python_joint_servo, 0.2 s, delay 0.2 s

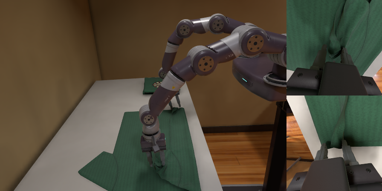R joints 10 68 15 78 1 35 -100, 429 -251 42, -27 5 -96, 96 0 -27, 40. L joints 8 72 24 45 0 45 -97, 542 255 43, -9 -1 -100, -100 0 9, 40. Torso joints 833. Base. Camera 505 967 657, 9 -91 -40, -99 -6 -8
right.servo_j([0.173, 1.179, 0.268, 1.355, 0.009, 0.609, -1.747])
right.gripper.move(0.040)
left.servo_j([0.135, 1.257, 0.418, 0.777, -0.006, 0.780, -1.697])
left.gripper.move(0.040)
torso.move(0.833)
base.move(0.000, 0.000, 0.000)

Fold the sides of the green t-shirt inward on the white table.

right.servo_j([0.170, 1.046, 0.373, 1.514, 0.021, 0.277, -1.756])
right.gripper.move(0.060)
left.servo_j([0.132, 1.172, 0.497, 0.847, -0.009, 0.623, -1.691])
left.gripper.move(0.060)
